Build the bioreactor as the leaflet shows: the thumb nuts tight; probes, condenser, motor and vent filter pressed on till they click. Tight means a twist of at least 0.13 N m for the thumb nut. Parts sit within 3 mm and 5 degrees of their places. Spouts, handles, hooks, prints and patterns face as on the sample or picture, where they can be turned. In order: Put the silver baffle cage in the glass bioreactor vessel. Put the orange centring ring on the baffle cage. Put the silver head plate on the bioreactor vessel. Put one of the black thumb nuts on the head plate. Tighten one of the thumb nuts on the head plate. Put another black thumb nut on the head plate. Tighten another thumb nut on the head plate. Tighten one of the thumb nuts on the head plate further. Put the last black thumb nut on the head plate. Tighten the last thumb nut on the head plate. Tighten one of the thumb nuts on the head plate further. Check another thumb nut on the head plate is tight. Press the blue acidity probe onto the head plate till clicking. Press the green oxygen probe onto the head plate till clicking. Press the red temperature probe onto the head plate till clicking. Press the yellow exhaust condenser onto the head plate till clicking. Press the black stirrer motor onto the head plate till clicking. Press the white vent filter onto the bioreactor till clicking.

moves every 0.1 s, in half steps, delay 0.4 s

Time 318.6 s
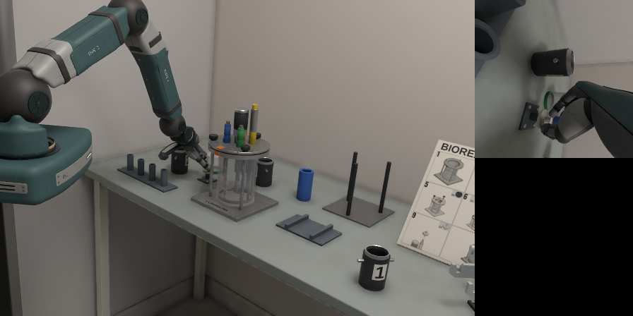C519 R485637627563577510483500599008t515531624i515563626m506544575e437519554

Ri501496499
Rt501509497i502490496m500500497
Rt501516494i503484492
Rt502518493i503483492m500500497
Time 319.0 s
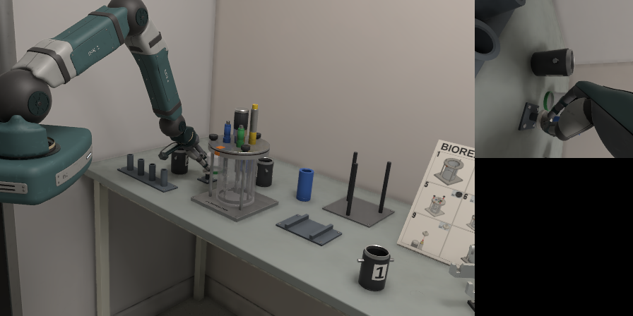C519 R485637627563577510483500599001t515534624i516557626m506544575e436519554

Ri503482493m500500497
Rt501514495i503485494m500500497
Rt501508498i502490497m500500497
Rt500506498i501491497m500500497
